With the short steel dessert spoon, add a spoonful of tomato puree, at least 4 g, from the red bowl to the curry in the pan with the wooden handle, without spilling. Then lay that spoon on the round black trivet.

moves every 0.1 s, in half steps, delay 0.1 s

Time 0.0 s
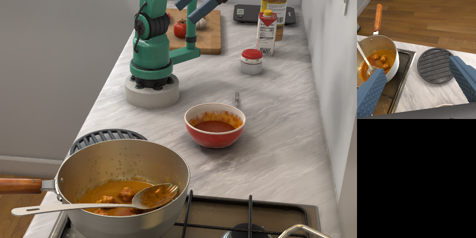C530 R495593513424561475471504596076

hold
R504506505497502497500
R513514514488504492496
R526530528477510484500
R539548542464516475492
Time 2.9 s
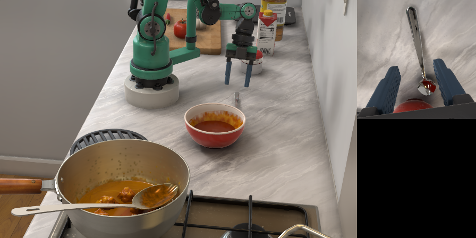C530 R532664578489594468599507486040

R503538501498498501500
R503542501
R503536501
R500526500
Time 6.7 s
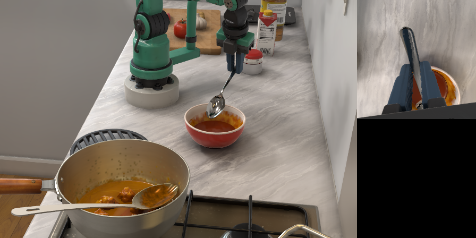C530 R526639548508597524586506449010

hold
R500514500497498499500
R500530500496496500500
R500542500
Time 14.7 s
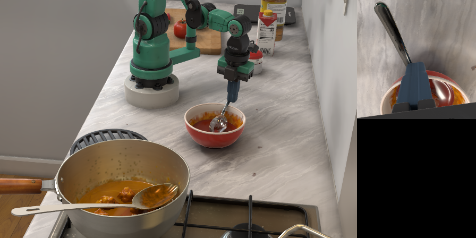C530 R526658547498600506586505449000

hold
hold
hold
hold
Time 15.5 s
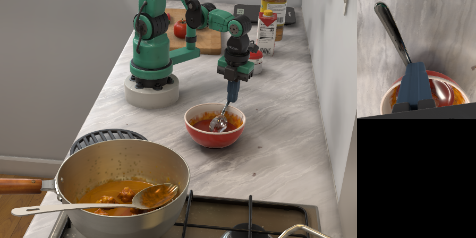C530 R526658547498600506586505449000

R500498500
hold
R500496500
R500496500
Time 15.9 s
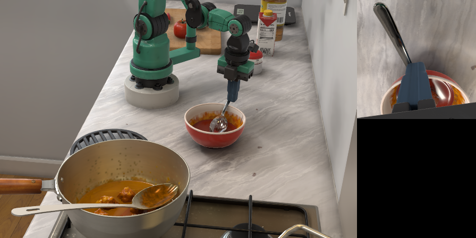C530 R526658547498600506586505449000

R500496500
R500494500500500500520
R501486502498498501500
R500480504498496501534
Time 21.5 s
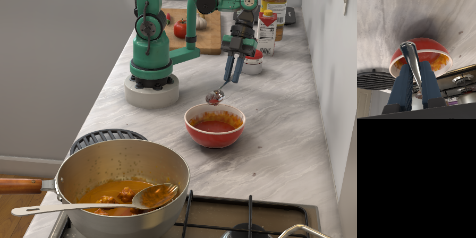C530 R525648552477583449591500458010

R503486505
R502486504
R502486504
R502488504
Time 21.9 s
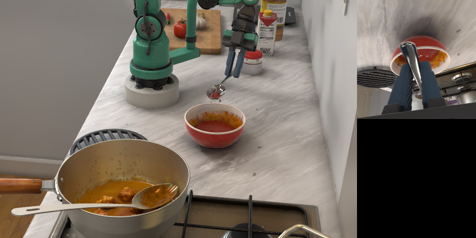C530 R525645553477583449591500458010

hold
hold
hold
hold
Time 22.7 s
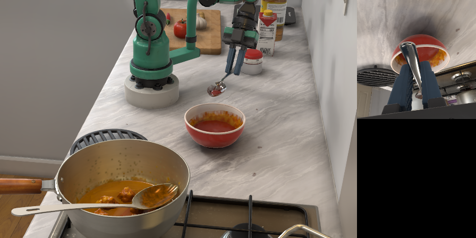C530 R526644553477583449591500458010

hold
hold
hold
hold
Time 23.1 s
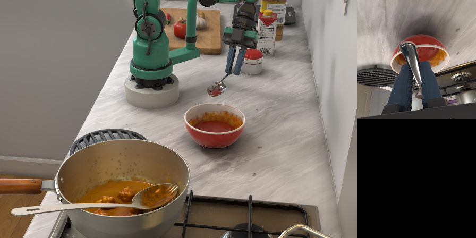C530 R526644553477583449591500458010

hold
hold
hold
hold
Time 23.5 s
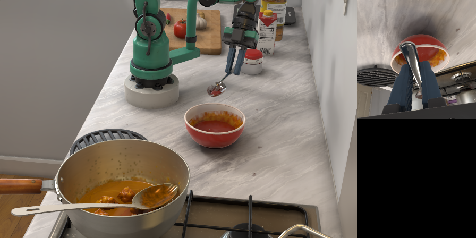C530 R526644553477583449591500458010

hold
hold
hold
hold
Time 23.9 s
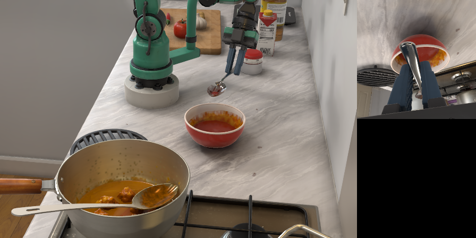C530 R526644553477583449591500458010

hold
hold
hold
hold
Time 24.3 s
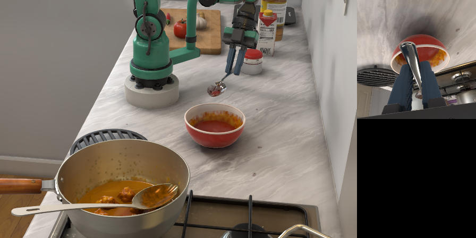C530 R526644553477583449591500458010

hold
hold
hold
hold
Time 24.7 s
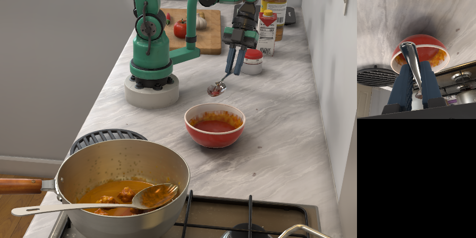C530 R526644553477583449591500458010

hold
hold
hold
hold
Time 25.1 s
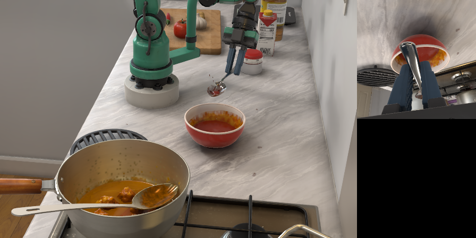C530 R526644553477583449591500458010

hold
hold
hold
hold
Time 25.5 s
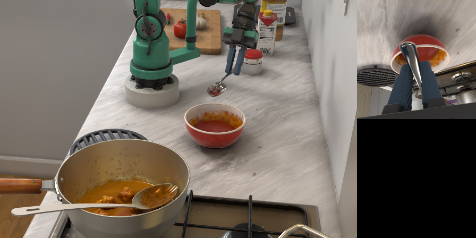C530 R526644553477583449591500458010

hold
hold
hold
hold
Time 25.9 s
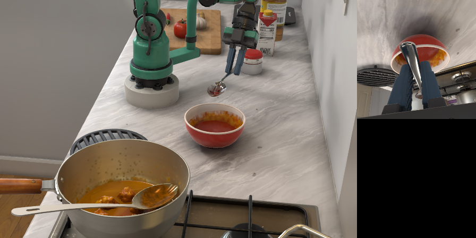C530 R526644553477583449591500458010

hold
hold
hold
hold
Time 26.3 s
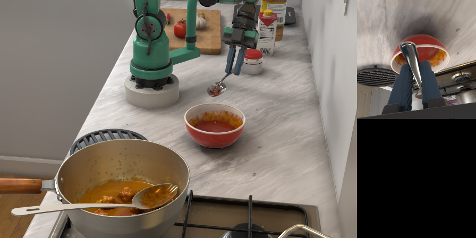C530 R526644553477583449591500458010

hold
hold
hold
hold
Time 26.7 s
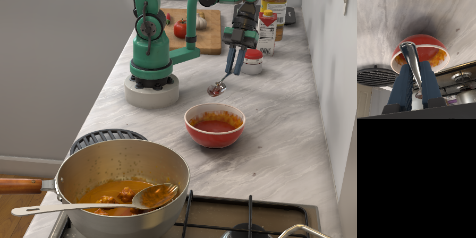C530 R526644553477583449591500458010

hold
hold
hold
hold
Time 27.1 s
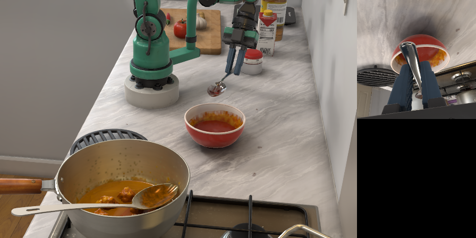C530 R526644553477583449591500458010

hold
hold
hold
R499504498509500496500
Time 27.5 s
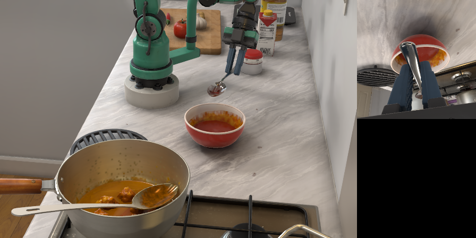C530 R526644553477583449591500458010

R499510498518500492500
R496518495535500486500
R495524494548500480500
R494534487553500476500
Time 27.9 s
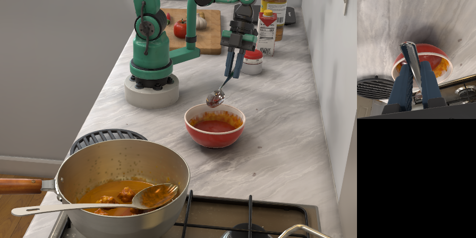C530 R525647552485594470591501458010

R495542485545500477500
R495548485526500486500
R496546491515500493500
R502516510520500491500
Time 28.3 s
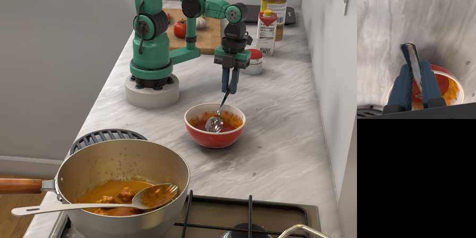C530 R524657549496600492591500458010

R511486524529500487500
R503498505504500498500
R490526478467500515500
R488532475434500533500
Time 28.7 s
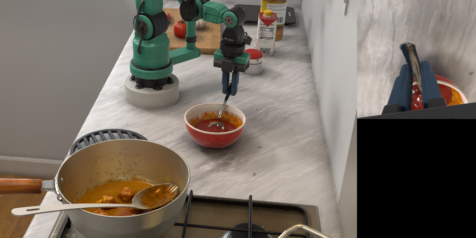C530 R524658550497600493591500458010

R493518485415500541500
R497500493417500536500
R497486493439500526500
R497476495469500514500
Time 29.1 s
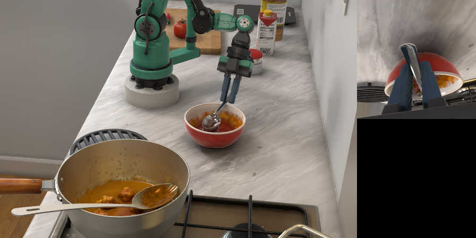C530 R523660548476582447591500458010

R501468502493500503500
R503466507507500497500
R505470511511500495500
R506476513
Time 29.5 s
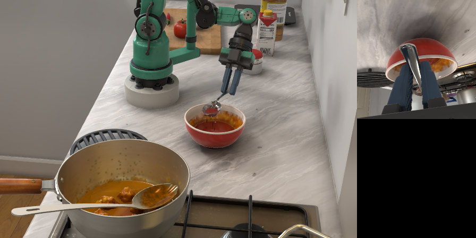C530 R523653548474578443591500458010

R506480513
R506482513
R505484511
R504486509
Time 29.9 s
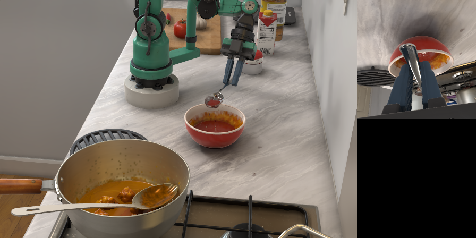C530 R525649551474579445591500458010

R503486507
R503486505
R503488505
hold
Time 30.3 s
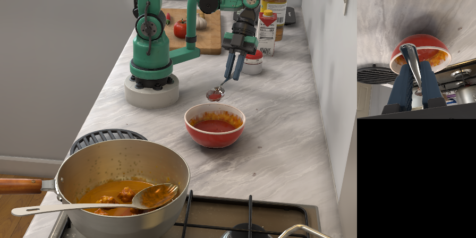C530 R525646552474579445591500458010

hold
hold
hold
hold
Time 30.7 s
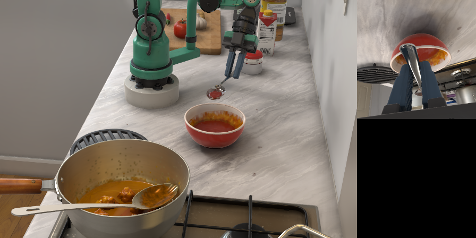C530 R525646553474579445591500458010

R501492497504500498500
R499482494507500497500
R491474486507500497500
R486470474504502498500
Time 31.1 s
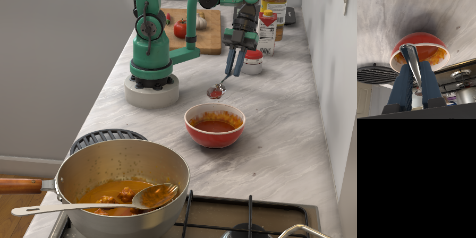C530 R525643551476582448591500458010

R475468456502502499500
R467466438500502500500
R456468419498504501500
R449474404496506502500
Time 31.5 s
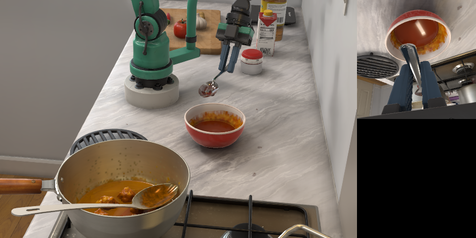C530 R518636539475583450590500456010

R443482390495506503500
R434488376493506503500
R431496369493506503500
R427502366493506503500
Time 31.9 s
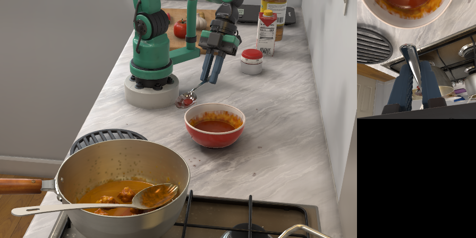C530 R505634515472581448588500452010

R427504366493506503500
R431506369494506505500
R436506380495506504500
R444506392496504502500
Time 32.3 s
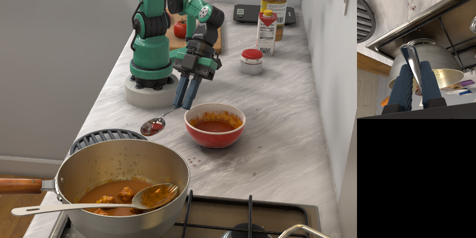C530 R491635489467578447586501448010

R454504409494504492500
R463504425492502482500
R476500443490502463500
R486494460490502445500
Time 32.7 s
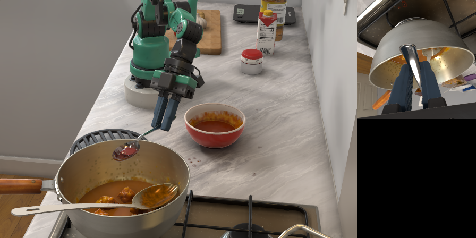C530 R483635473477580444584487447010

R495486476487506424500
R500482485485510410500
R503478488480518404500
R503476488477524396500
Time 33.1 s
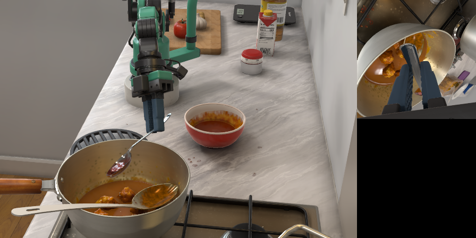C530 R482633469515577437563444446010

R501476488477532396500
R498476486477538396500
R495478485479542406500
R492480484483544415500
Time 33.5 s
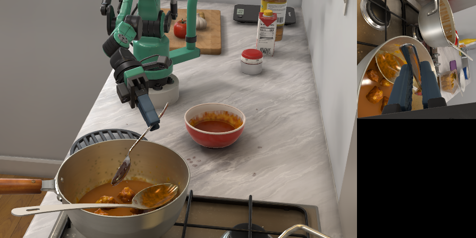C530 R482627466541537417486412454010

R491484486487540429500
R492488488489534443500
R494492492493526461500
R496496495496516478500
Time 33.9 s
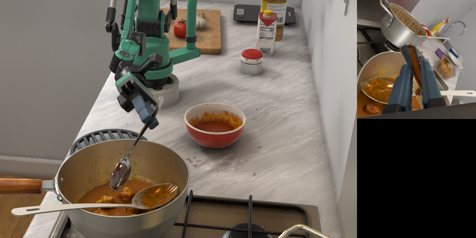C530 R480625464530515406441425470010

R498498496497508488500
hold
hold
hold
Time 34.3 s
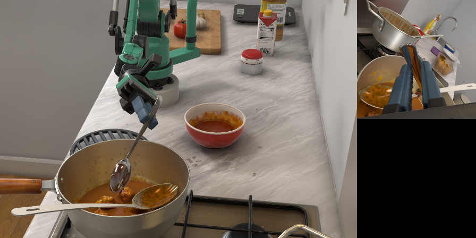C530 R480625463527512404436428473010

hold
hold
hold
hold
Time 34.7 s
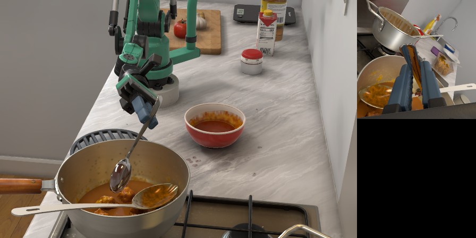C530 R480625463527512405436428473010

hold
hold
hold
hold
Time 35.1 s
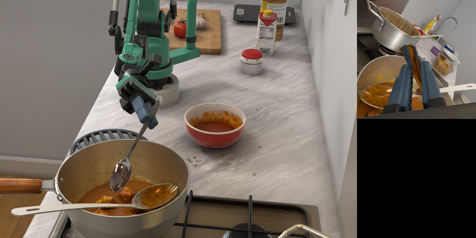C530 R480625463527512405436428473010

hold
hold
hold
hold
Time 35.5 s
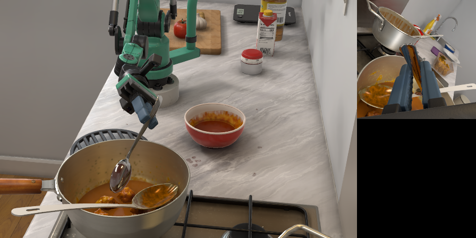C530 R480625463527512405436428473010

hold
hold
hold
hold
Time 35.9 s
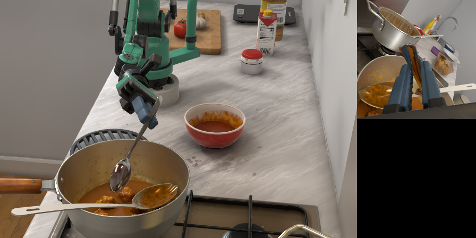C530 R480625463527512405436428473010

hold
hold
hold
hold
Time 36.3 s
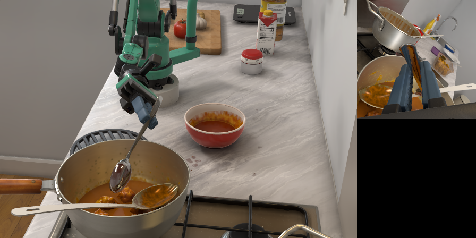C530 R480625463527512405436428473010

hold
hold
hold
hold
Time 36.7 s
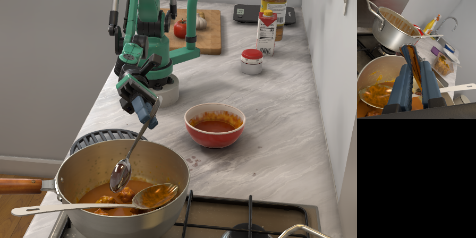C530 R480625463527512405436428473010

hold
hold
hold
hold
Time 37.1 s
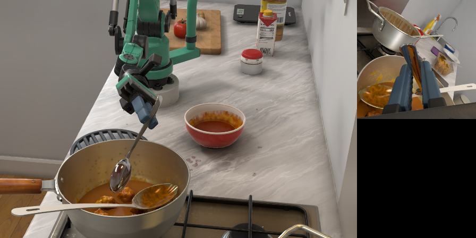C530 R480625463527512405436428473010

hold
hold
hold
hold
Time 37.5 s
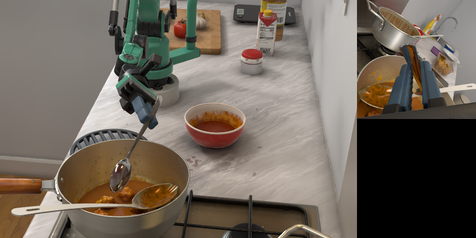C530 R480625463527512405436428473010

hold
hold
hold
hold
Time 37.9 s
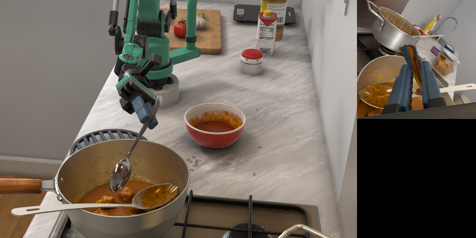C530 R480625463527512405436428473010

R501500502502494508500
R502500504503488516500
R503500507507478530500
R506502508509468544500
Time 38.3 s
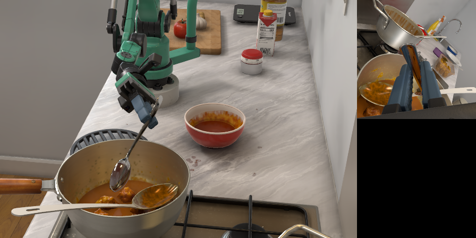C530 R480625464532516406443424468010

R508506512513460562500
R507508515516456574500
R505508515521452583500
R502510514522452591500
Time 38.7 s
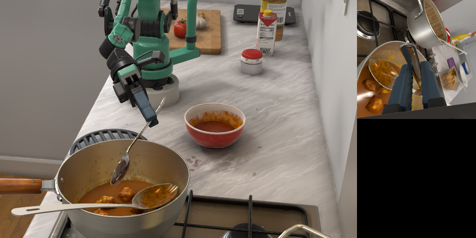C530 R482626466543543421494414450010

R500512515524454599500
R499512518524460599500
R503512525522468596500
R506512532519472590500
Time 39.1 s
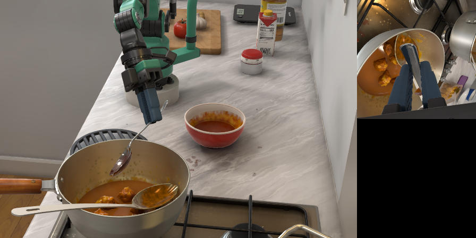C530 R482628470521580443563444446010

R515510546516478578500
R522510558514484564500
R534508575510490546500
R543506588507494530500
